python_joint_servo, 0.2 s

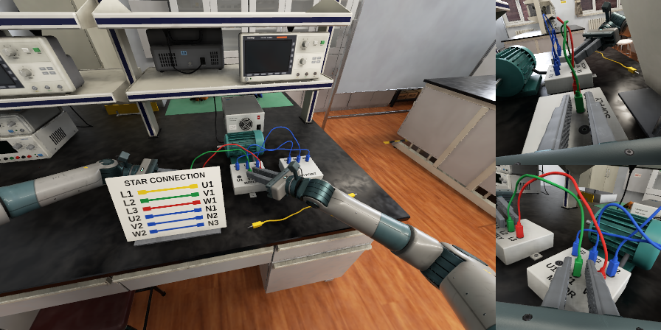R joints 48 33 -63 113 -148 32 26, 655 55 71, 56 78 -28, 81 -58 -1, 23. L joints 58 69 -77 92 -16 52 -101, 595 289 70, 22 -95 -23, -97 -23 1, 23. Torso joints 611. Base. Camera 140 12 545, 76 9 -65, 12 -99 0
right.servo_j([0.833, 0.569, -1.104, 1.974, -2.576, 0.561, 0.458])
right.gripper.move(0.023)
left.servo_j([1.009, 1.209, -1.344, 1.604, -0.273, 0.905, -1.760])
left.gripper.move(0.023)
torso.move(0.611)
base.move(0.000, 0.000, 0.000)

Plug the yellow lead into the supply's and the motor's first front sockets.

right.servo_j([0.942, 0.664, -1.145, 2.068, -2.413, 0.649, 0.441])
left.servo_j([1.091, 1.276, -1.353, 1.636, -0.356, 0.935, -1.635])
